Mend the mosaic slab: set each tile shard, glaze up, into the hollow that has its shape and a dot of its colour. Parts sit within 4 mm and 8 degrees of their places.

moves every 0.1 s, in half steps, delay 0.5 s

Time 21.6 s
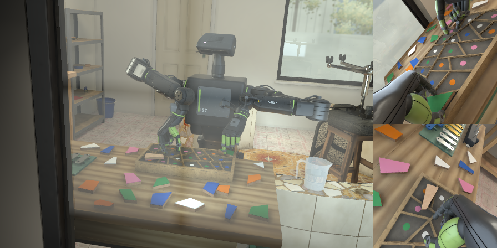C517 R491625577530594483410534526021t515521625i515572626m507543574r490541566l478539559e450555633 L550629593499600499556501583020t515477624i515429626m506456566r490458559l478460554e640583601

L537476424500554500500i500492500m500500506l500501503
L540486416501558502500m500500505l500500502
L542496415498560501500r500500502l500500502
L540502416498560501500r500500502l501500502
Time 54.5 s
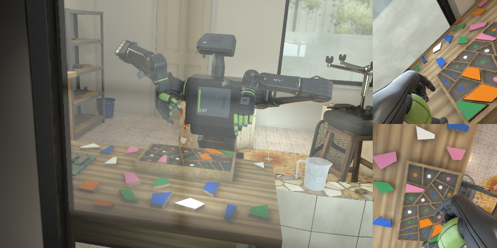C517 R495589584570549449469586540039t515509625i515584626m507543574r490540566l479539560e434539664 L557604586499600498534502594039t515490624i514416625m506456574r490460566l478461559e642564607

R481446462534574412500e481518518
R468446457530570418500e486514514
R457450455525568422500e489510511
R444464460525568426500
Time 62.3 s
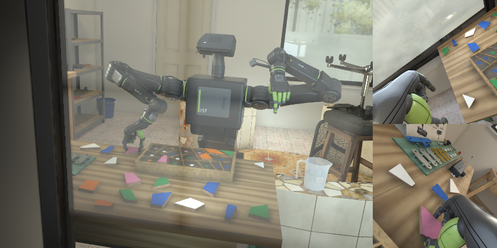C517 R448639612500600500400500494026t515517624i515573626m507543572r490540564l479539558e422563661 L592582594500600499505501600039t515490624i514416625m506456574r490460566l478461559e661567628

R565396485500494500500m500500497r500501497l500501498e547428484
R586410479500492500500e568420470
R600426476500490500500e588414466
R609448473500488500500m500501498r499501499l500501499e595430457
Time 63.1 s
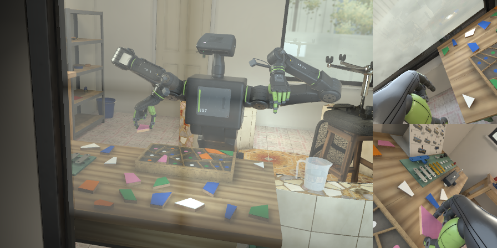C517 R460611609500600499400500490025t515518624i515573625m507543565r491541558l479540553e432544660 L592582594500600499505501600039t515490624i514416625m506456574r490460566l478461559e661567628

R579576482499492498500
R550582491
R525574497
R509554501500498500500e510536470
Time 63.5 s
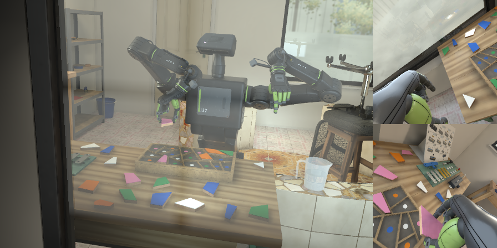C517 R488602603500600500402500481026t515518624i515573625m507544563r490542557l478541552e452534648 L593582594500600499505501600039t515490624i514416625m506456574r490460566l478461559e661567628

R503536501e504526481
R499516503
hold
hold
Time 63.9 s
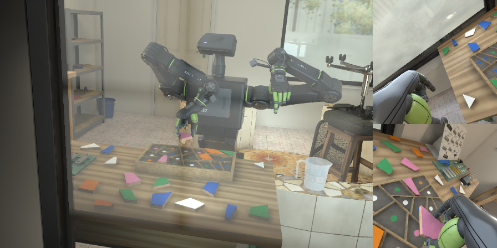C517 R506617599500600500403500475026t515518624i515573625m507545562r490542556l478542551e467540635 L593582594500600499505501600039t515490624i514416625m506456574r490460566l478461559e661567628

hold
hold
hold
R498498501
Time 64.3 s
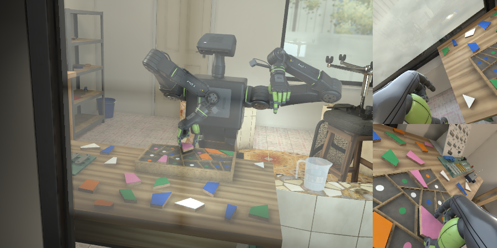C517 R507626598500600500403500474026t515518624i515573625m507545562r490542556l478542551e469545630 L592582594500600499505501600039t515490624i514416625m506456574r490460566l478461559e661567628

R496498501
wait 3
R500506504499504498500t502509499i501490498r500501499
R500514504497506499500t502507500i501492499m500500501r500501500
R498514505t501506499i500494499m500500502r500500501l501499501
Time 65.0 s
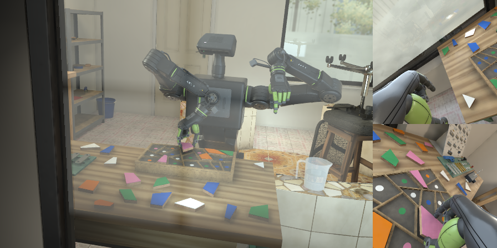C517 R507626598500600500403500474026t515518624i515573625m507545562r490542556l478542551e469545631 L592582594500600499505501600039t515490624i514416625m506456574r490460566l478461559e661567628

R499508503500502500500t500505500i500495500m500499503r500499502l501499502
Rt500504500i500496500m500499504r500499503l501499503
Rm500499504r500499503l500499503
Ri501496499r500499503l500499503
Rt500503499m500500503r500499503
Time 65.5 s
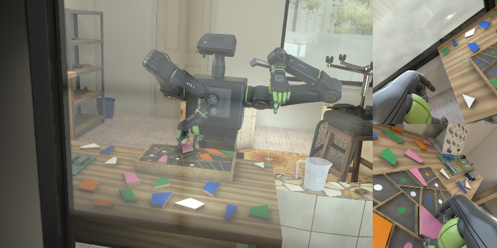C517 R507628599501600499403500477027t516517624i515573625m507545562r490543556l478542551e469546630 L592582594500600499505501600039t515490624i514416625m506456574r490460566l478461559e661567628

Ri500497500m500500501r500500501
Rt500501500i500499500r500500499l500500499
R499494503t500499500i500501500m500500498
R497480503t500497501i500503500
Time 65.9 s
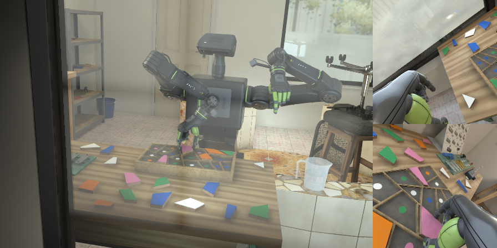C517 R507629599500600499403500478027t516517625i515574626m507544567r490542559l479541554e469547629 L592582594500600499505501600039t515490624i514416625m506456574r490460566l478461559e661567628

R489468504500496500500t500495500i500505500m500500499
R452464510503476501500t500495500i500508500m500500503r500500502l500500502
R413466519504456500500t500497500m500500505l500500503
R383474524505444502500t500499500i500503500m500500505e372486586
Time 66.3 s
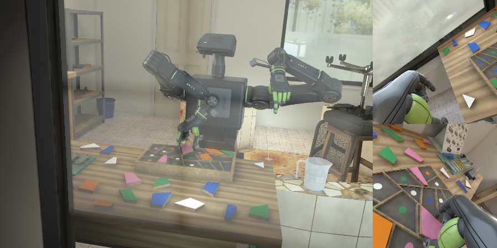C517 R507629599501600499403500477028t516516624i515574626m507544569r490541561l478540555e469547629 L592582594500600499505501600039t515490624i514416625m506456574r490460566l478461559e661567628

R371484526508436505500m500500504r500500502e365502606
R375492527509436507500t500501500l501500502e373520616
R385498525508440510500r500500502e387536619
R391502523509442512500r500500502e395562622
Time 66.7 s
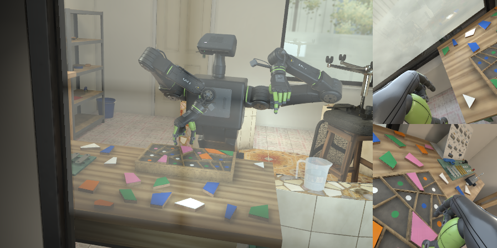C517 R501623600500600500406500466036t515511625i515580626m507544569r490541561l478540555e464544633 L593582594500600499505501600039t515490624i514416625m506456574r490460566l478461559e661567628

R394504524509442512500l500499501e404590627
R392506525507444512500r500500502e417610635
R390508526504444511500r500499501e443616636
R390512526502444512500r500499501e467614635
